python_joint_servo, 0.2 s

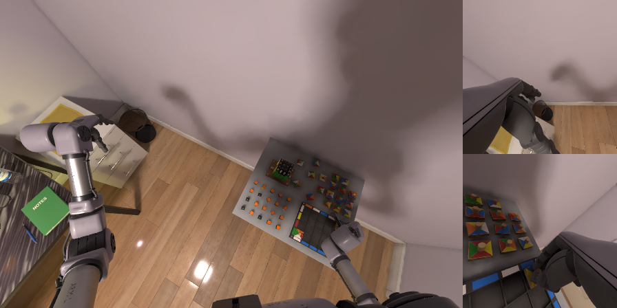R joints -40 23 90 -23 -59 117, 124 -523 41, 0 -2 -100, 3 -100 2, 4, tips 15 36 124, 21 54 126, 5 55 125, -12 42 56, -28 40 51. L joints 25 25 93 25 -81 1, 592 424 338, 0 0 -100, -100 0 0, 96, tips 15 12 123, 26 -105 124, 5 -106 125, -16 -106 122, -40 -102 103. Torso joints 719. Base. Camera 215 -8 946, 36 -5 -93, -14 -99 0
right.servo_j([-0.702, 0.408, 1.569, -0.399, -1.021, 2.035])
right.gripper.move(0.004)
right.move_thumb(0.015, 0.036, 0.124)
right.move_index(0.021, 0.054, 0.126)
right.move_middle(0.005, 0.055, 0.125)
right.move_ring(-0.012, 0.042, 0.056)
right.move_little(-0.028, 0.040, 0.051)
left.servo_j([0.442, 0.441, 1.615, 0.437, -1.407, 0.019])
left.gripper.move(0.096)
left.move_thumb(0.015, 0.012, 0.123)
left.move_index(0.026, -0.105, 0.124)
left.move_middle(0.005, -0.106, 0.125)
left.move_ring(-0.016, -0.106, 0.122)
left.move_little(-0.040, -0.102, 0.103)
torso.move(0.719)
base.move(0.000, 0.000, 0.000)

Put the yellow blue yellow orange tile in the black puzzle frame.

right.servo_j([-0.681, 0.396, 1.537, -0.405, -1.013, 2.040])
right.gripper.move(0.000)
right.move_thumb(0.016, 0.045, 0.122)
right.move_index(0.021, 0.050, 0.124)
right.move_middle(0.005, 0.051, 0.123)
right.move_ring(-0.011, 0.041, 0.056)
right.move_little(-0.027, 0.040, 0.051)
